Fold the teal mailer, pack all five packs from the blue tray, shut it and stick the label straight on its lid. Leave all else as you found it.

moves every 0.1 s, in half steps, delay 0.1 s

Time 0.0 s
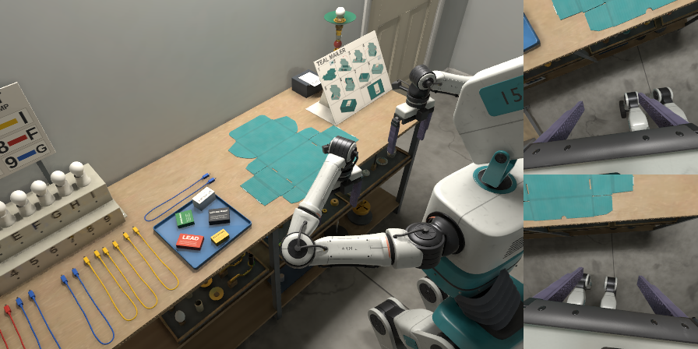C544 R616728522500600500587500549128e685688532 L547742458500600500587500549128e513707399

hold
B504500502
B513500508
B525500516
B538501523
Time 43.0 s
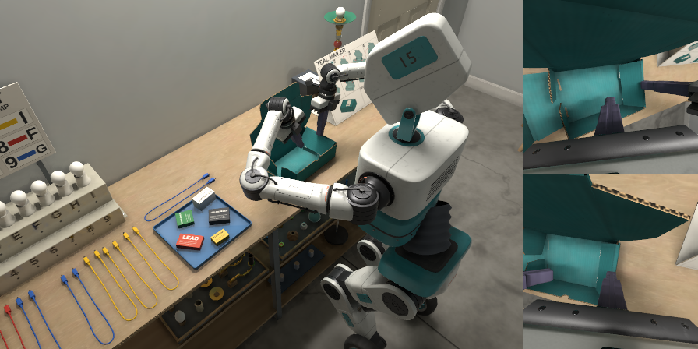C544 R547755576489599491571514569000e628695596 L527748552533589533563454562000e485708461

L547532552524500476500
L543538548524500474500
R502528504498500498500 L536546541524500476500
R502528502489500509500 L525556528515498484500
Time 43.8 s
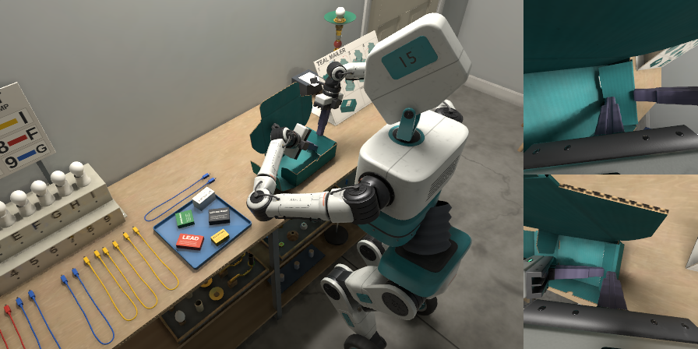C544 R547755575476595478567532567000e637700598 L543766568553567552548426547000e490731461

R500528500485500514500 L520514522500500500500
R498528498 L520502524
R493530495 L525494526
R491530491498500498500 L527486527
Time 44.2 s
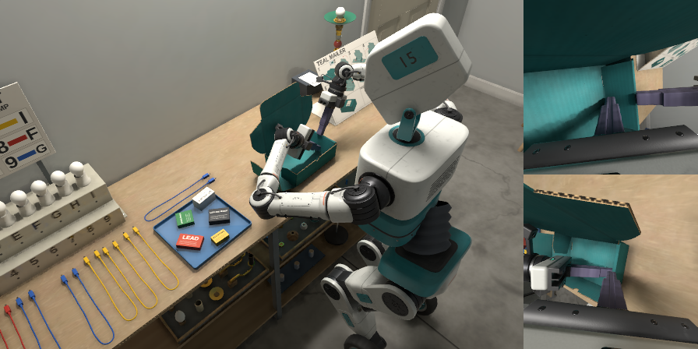C544 R547755575466588468562547562000e644704598 L546768571553567552548426547000e491732464

R491530489 L529478527
L529472525
R490530485500500498500 L528470521
R490530483507500491500 L526472520
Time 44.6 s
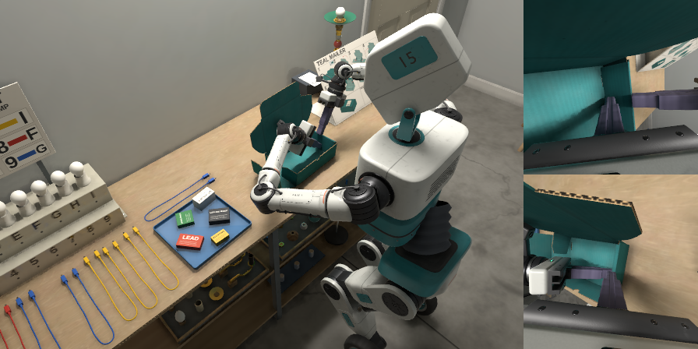C544 R547755576467589468563546562000e644704598 L547767573551569551549428549000e492730467

R490532483514500483500e456484498 L524476518
R492532485520500478500e443476496 L524484516
R493534487522498476500e437478492 L522494516
R495536486522498474500e435482488 L521502514
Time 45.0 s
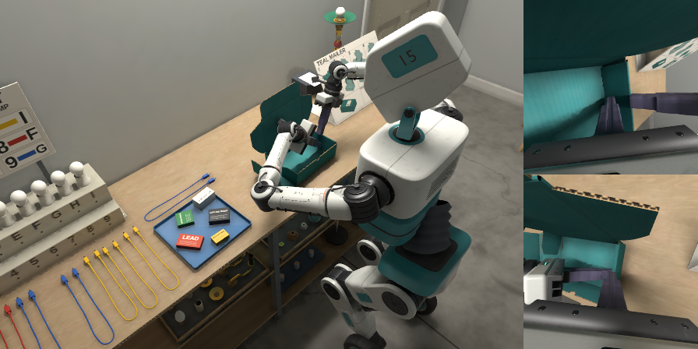C544 R547755576478595479568530566000e636699598 L547767574551570550549429550000e492729468

R495536486522500476500 L519512512
R495538488522500476500 L517518510
R495540488518498478500 L515522509
R495540488509498487500 L515524509
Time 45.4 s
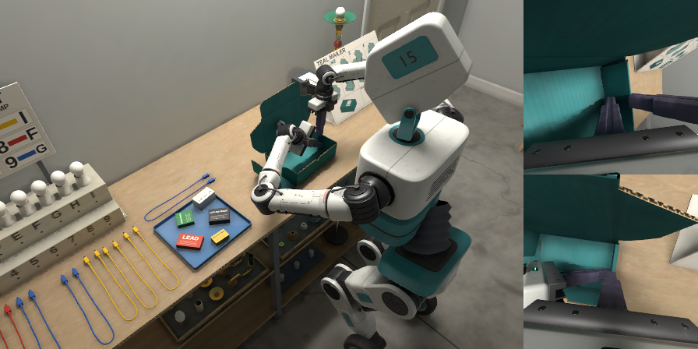C544 R547755576498600500572502570000e622692594 L547767574552567552548426548000e492731467

hold
hold
R495538490481498514500 L513526511
R493536491470498525500 L511526511
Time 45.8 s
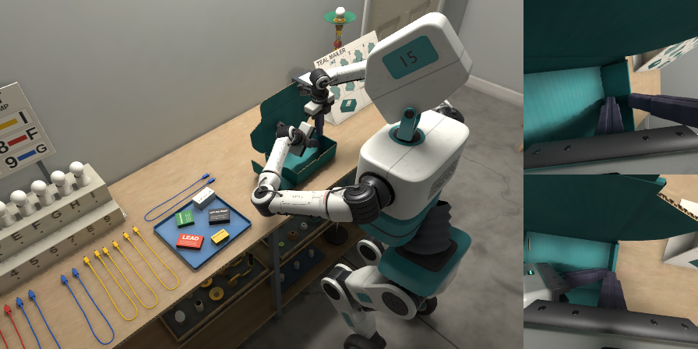C544 R547755576505600507571492570000e616690592 L547767574553566553547425546000e492732466

R493534493467498529500 L511526511496500502500
R493532493469498529500 L511524511
R493530493469500529500 L513518513
R493530493469500527500 L518512516
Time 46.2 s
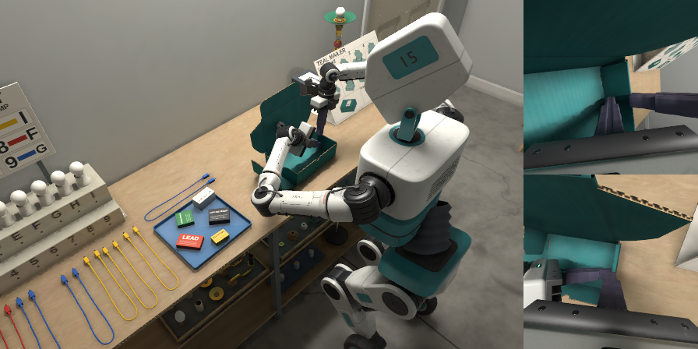C544 R547755576487598488569518570000e630696596 L547767574553566554547425546000e492732466

R493530493471500527500 L520502520
R493530493473500527500 L524492524
R493528491476500522500 L527482526
R491528487481500516500 L528472523
